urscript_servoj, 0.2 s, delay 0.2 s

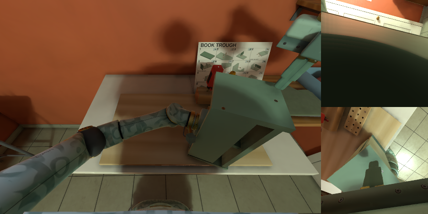R joints 136 63 -100 119 -110 129 -123, 375 -286 375, 1 0 -100, -72 -70 0, 0. L joints 56 1 -77 77 -56 45 -11, 346 -245 187, -35 -94 0, 0 0 -100, 15. Torso joints 325. Base. Head 0 50. Camera 148 0 557, 64 0 -77, 0 -100 0
servoj([2.3675, 1.0943, -1.7369, 2.0720, -1.9179, 2.2535, -2.1508]) # right
rq_move(255) # right
servoj([0.9792, 0.0104, -1.3403, 1.3488, -0.9746, 0.7900, -0.1845]) # left
rq_move(221) # left
set_torso([0.325])
set_base([0.000, 0.000, 0.0000])
set_head([0.0026, 0.8722])

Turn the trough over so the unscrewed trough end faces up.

servoj([2.3547, 1.1019, -1.7360, 2.0846, -1.9196, 2.2398, -2.1390]) # right
servoj([0.9795, 0.0109, -1.3426, 1.3490, -0.9755, 0.7870, -0.1797]) # left
rq_move(255) # left
set_base([0.000, 0.000, -0.0001])
